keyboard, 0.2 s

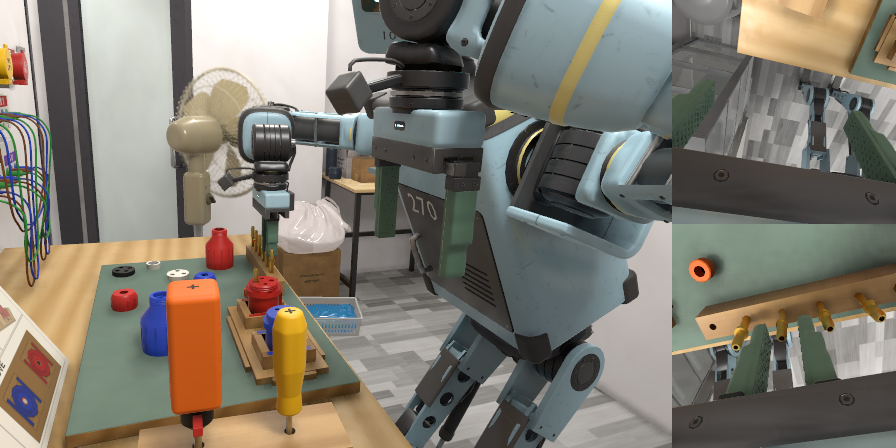R -118 295 920, 0 100 0, -37 0 93, 24. L 80 127 432, 1 100 0, -37 0 93, 110. Base. Camera 383, 1 25 97, 100 -5 0

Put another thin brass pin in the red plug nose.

R> x23
